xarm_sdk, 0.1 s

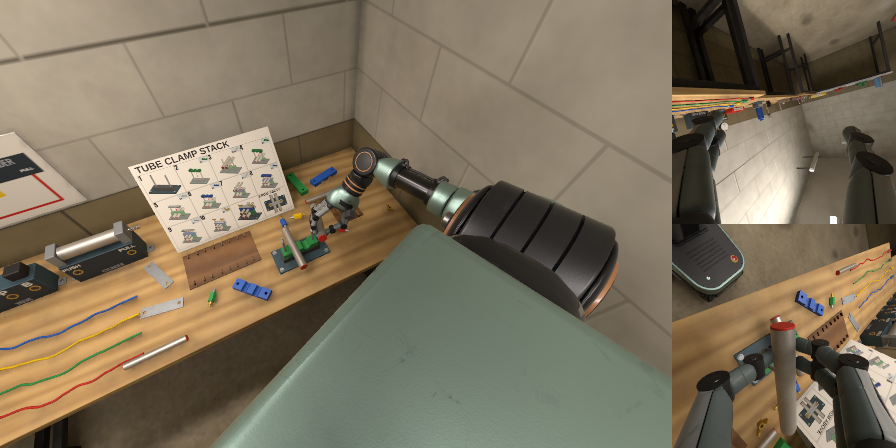R 440 -362 168, 19 58 -79, 58 58 57, 19, tips 0 -18 145, 12 18 146, -12 18 146. L 302 501 134, 63 72 -29, -65 69 30, 126, tips 0 75 145, 12 -74 147, -12 -74 147. Base. Head -47 54. Camera 101 -55 824, 40 -43 -81, -73 -68 0
right.set_servo_cartesian([440.2, -362.2, 167.9, 144.1, -13.3, 144.1])
right.set_gripper_position(127)
right.move_thumb(0.0, -18.0, 144.6)
right.move_index(11.5, 18.0, 146.1)
right.move_middle(-11.5, 18.0, 146.2)
left.set_servo_cartesian([302.4, 501.1, 133.7, 134.2, 65.3, -179.7])
left.set_gripper_position(850)
left.move_thumb(0.0, 75.1, 145.4)
left.move_index(11.5, -74.1, 146.5)
left.move_middle(-11.5, -74.1, 146.5)
base.move(0.0, 0.0, 0.0)
head.move(-47.2, 54.0)

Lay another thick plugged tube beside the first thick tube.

right.set_servo_cartesian([455.0, -339.8, 147.9, 133.6, -4.3, 156.1])
right.set_gripper_position(26)
right.move_thumb(0.0, 9.2, 130.8)
right.move_index(11.5, -4.0, 137.0)
right.move_middle(-11.5, -3.9, 136.9)
left.set_servo_cartesian([302.5, 501.4, 133.5, 134.4, 65.3, -179.6])
base.move(0.1, 0.1, 0.0)
